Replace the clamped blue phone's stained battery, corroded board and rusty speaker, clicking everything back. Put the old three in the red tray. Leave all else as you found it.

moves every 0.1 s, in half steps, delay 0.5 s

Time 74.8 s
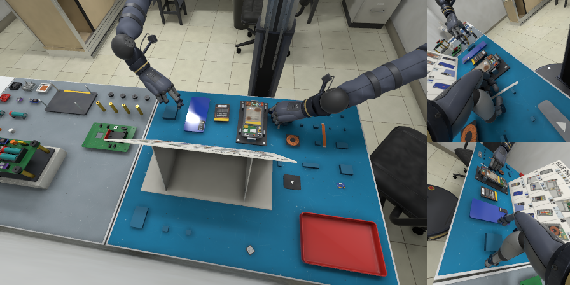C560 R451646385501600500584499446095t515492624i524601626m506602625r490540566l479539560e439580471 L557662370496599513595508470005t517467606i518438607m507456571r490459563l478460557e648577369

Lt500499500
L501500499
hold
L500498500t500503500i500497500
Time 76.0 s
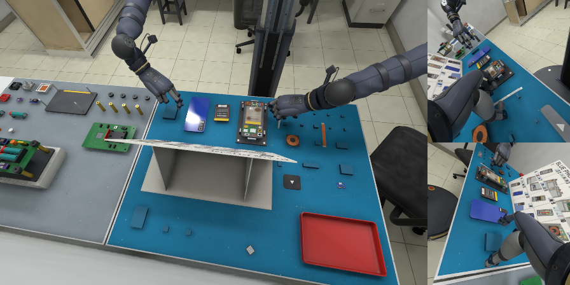C560 R451646385501600500584499446095t515492624i524601626m506602625r490540566l479539560e439580471 L556653370496599513595507471026t516481609i516423611m506456574r490460566l479461560e651574368

hold
hold
hold
hold
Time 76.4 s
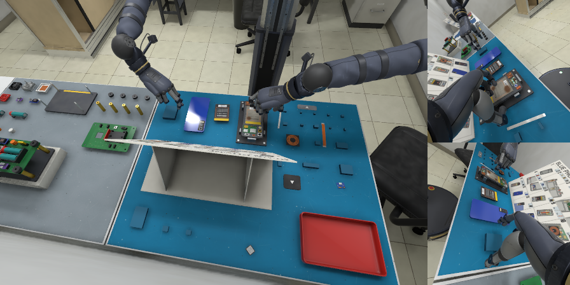C560 R451646385501600500584499446095t515492624i524601626m506602625r490540566l479539560e439580471 L538646371500600509598502481036t515488612i515418613m506456574r490460566l479461560e640579364

hold
hold
L500500500
L500502500
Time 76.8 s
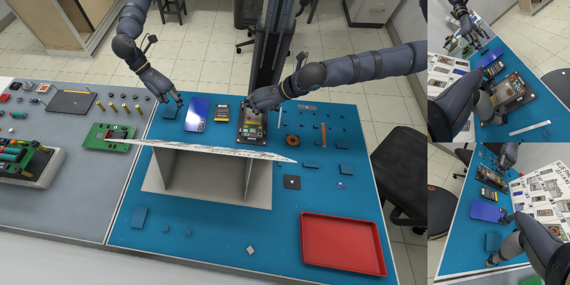C560 R452646385501600500584499446095t515492624i524601626m506602625r490540566l479539560e439580471 L537646371500600508598501482036t515488612i515418613m506456574r490460566l479461560e637581364

L484518501499498499500
L465540501497494497500
L469544502497494497500
L487534501
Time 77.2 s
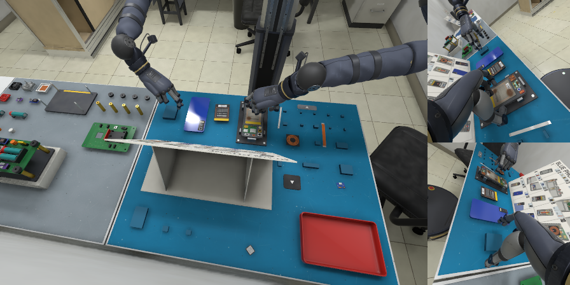C560 R451646385501600500584499446095t515492624i524601626m506602625r490540566l479539560e439580471 L537646371500600508598501482036t515488612i515418613m506456574r490460566l479461560e637581364

L500518500
L504510499
L503510500i500500501
hold
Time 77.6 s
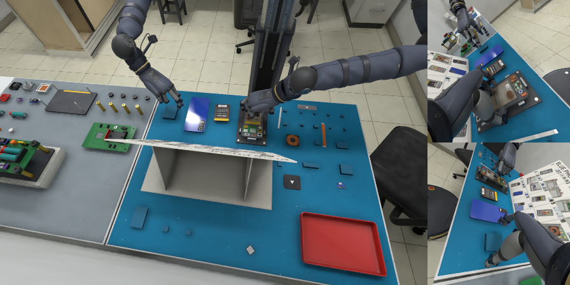C560 R451646385501600500584499446095t515492624i524601626m506602625r490540566l479539560e439580471 L532652371501600508599500485036t515488612i515418613m506456574r490460566l479461560e633584364

hold
hold
Lt500497498i500503497
L503510500500500500500t501494495i501505495
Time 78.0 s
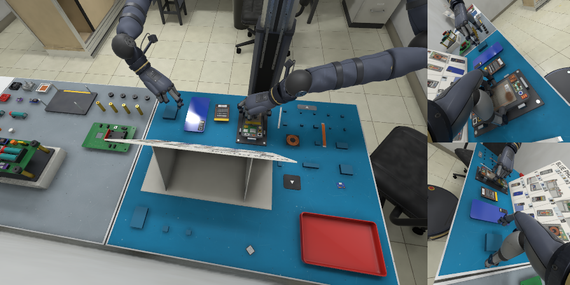C560 R452646385501600500584499446095t515492624i524601626m506602625r490540566l479539560e439580471 L531654371501600507599500485036t515488611i515418612m506456574r490460566l479461560e630585365

hold
Li500500501
Lt500494499i501507499m500500499r500500499l500499499
Lt500485497i502516496m501500497r500500497l501500498
Lt500486497i502515496l501500497
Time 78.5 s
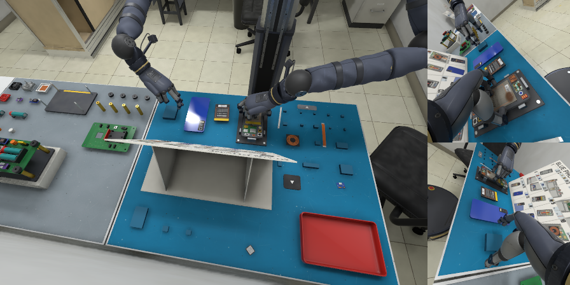C560 R452646385501600500584499446095t515492624i524601626m506602625r490540566l479539560e439580471 L531654371501600507599500485036t515489611i515418612m506456574r490460566l479461560e630586365

L501500501i502516496m500500497r500500497l501500497
L501494501t500485497m500500497r500500497
L500490500t501484496i503517495m500500497r500500497l500500498
L500486500i503518495m500500497l500500498
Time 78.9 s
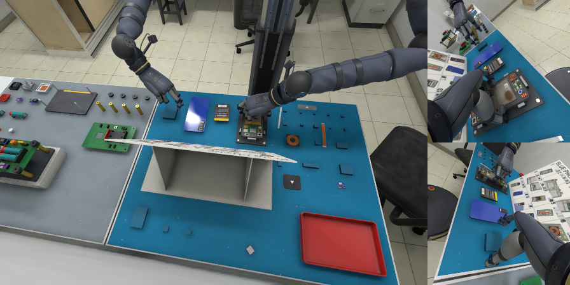C560 R452646385501600500584499446095t515492624i524601626m506602625r490540566l479539560e439580471 L531655371501600506599500485032t516485608i516419609m506456574r490460566l479461560e631586366

L501480501t501482495i503518494m500500497r500499498l500499498
L501480501
L500480500t501481494i503519493m500500498r500499498l500499498
L499482499
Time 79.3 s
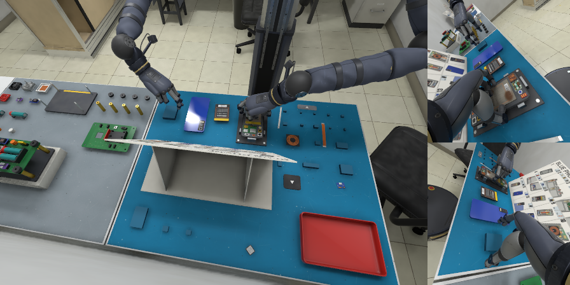C560 R451646385501600500584499446095t515492624i524601626m506602625r490540566l479539560e439580471 L532655371501600507599500485032t516485609i515420609m506456570r490460562l479461556e631586366

Lt501480494i503521493m500499498r500499498l500499499
L500496500
Lt500479493i502522492r499499499l500499499
hold
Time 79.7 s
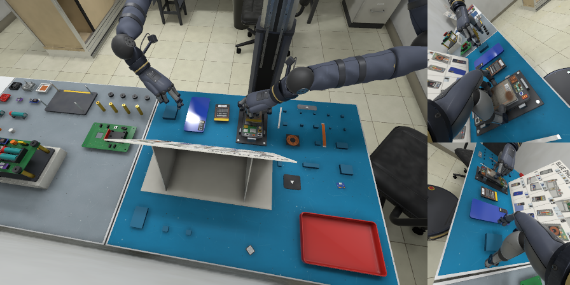C560 R451646385501600500584499446095t515492624i524601626m506602625r490540566l479539560e439580471 L532652371501600507599500485032t516485609i516420609m506456567r490460560l479460554e632585365

Lt501478492i503523491m500500499r499499499
hold
L500498500
L507482493500498500500t499481493i503521493m500500499r500499499l500500499
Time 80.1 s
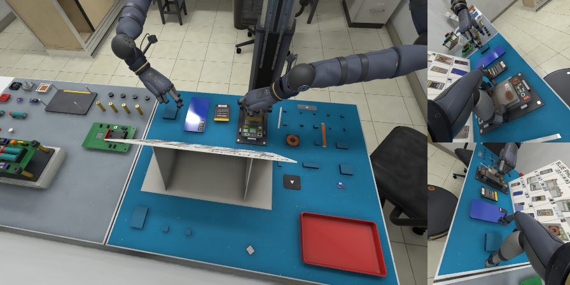C560 R451646385501600500584499446095t515492624i524601626m506602625r490540566l479539560e439580471 L531649371501600507599500485032t517485609i517420610m506455565r490459558l478459553e632584365

L516462482500492500500t498483494i503519494
L535462458500480500500t498484495i503517495
L555476436501470501500t498485495
L565490424501464501500t499486495i503516495
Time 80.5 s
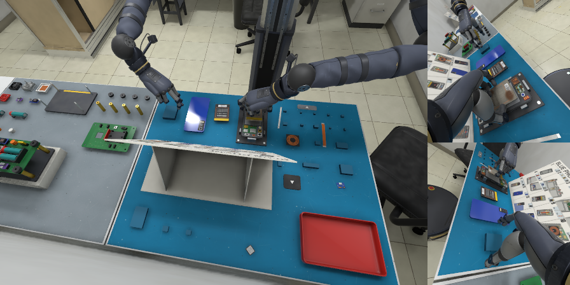C560 R451646385501600500584499446095t515492624i524601626m506602625r490540566l479539560e439580471 L531649371501600507599500485032t518485609i515420609m506455564r490458557l478458552e632584365

L567496422500462503500i502515495
L567500419499462501500t500487496
L567500419500462500500
L565500421500462500500
